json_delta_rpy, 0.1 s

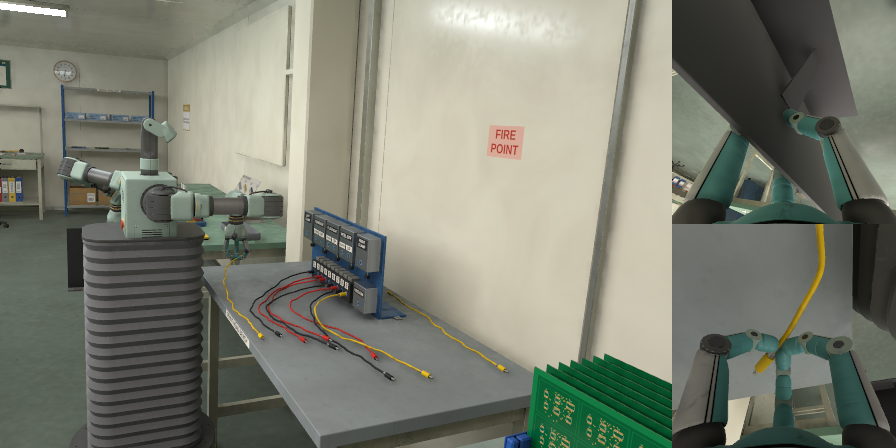R 358 47 85, 2 2 -100, -68 74 0, 2, tips 0 -15 134, 6 3 134, -5 2 135. L -64 678 51, -2 25 -97, 3 -97 -25, 0, tips 0 7 146, 5 -6 146, -4 -6 145. Base. Camera -179 -2113 650, 40 90 -18, 91 -40 6

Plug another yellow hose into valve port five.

{"right": {"position": {"x": 7.5, "y": -3.6, "z": 2.0}, "rotation": {"roll": 0.0, "pitch": 0.0, "yaw": -3.8}, "grip": 0.00}, "left": {"grip": 0.40}}
